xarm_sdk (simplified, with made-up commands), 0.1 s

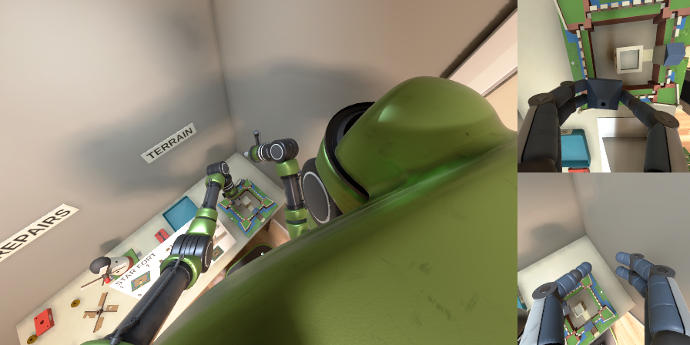R 456 -329 1183, 58 -34 -74, -39 -91 12, 34, tips 0 -26 145, 12 25 147, -12 25 147. L 427 -149 932, 5 -7 -100, -100 7 -5, 41, tips 0 29 145, 12 -29 147, -12 -29 146. Base. Camera 85 -43 1810, 38 -30 -87, -62 -78 0
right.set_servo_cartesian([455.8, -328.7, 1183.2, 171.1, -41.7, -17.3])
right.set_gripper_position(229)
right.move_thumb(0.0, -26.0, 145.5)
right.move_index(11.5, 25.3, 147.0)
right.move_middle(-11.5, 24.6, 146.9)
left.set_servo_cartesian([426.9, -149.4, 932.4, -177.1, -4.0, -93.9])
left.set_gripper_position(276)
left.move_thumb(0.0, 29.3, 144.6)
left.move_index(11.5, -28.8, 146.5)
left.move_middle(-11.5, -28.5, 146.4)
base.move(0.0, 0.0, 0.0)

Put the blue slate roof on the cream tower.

right.set_servo_cartesian([462.4, -339.3, 1203.2, 186.1, -41.7, -38.4])
right.move_thumb(0.0, -26.4, 145.5)
right.move_index(11.5, 25.2, 147.0)
right.move_middle(-11.5, 24.4, 146.8)
left.set_servo_cartesian([391.5, -195.1, 930.6, -179.0, 0.2, -83.9])
left.set_gripper_position(178)
left.move_thumb(0.0, 18.0, 141.5)
left.move_index(11.5, -18.1, 144.4)
left.move_middle(-11.5, -18.5, 143.6)
base.move(0.0, 0.1, 0.0)
